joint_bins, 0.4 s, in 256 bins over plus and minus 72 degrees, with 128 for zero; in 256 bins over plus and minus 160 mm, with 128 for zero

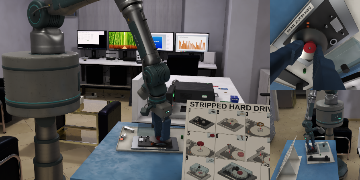R joints 54 69 85 25 30 -85, 416 -442 43, 15 16 -98, -17 98 13, 27. Torso joints 345. Base. Camera -5 -1391 450, 31 92 -22, 95 -32 1

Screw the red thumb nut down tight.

128 127 130 132 125 136 50 128 128 128 128
